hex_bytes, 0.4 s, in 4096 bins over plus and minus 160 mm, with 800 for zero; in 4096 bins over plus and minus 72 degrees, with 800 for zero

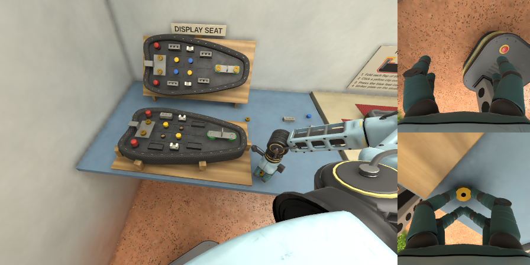R 283 654 307, 6 100 -7, 77 0 64, 19, tips 18 -18 129, 19 17 130, -19 4 126, -19 -5 126. L -286 968 -219, 0 100 0, 54 0 84, 112, tips 19 66 131, 19 -66 131, -19 -66 131, -19 66 131. Base. Head -29 50. Camera 1453, 0 77 64, 100 0 0

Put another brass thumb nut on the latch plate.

8217F16E28047FF81CF7780B7E781A80082784180082A8378007DA835800800800800800800000800800800800800800800800800800800800800800800800800
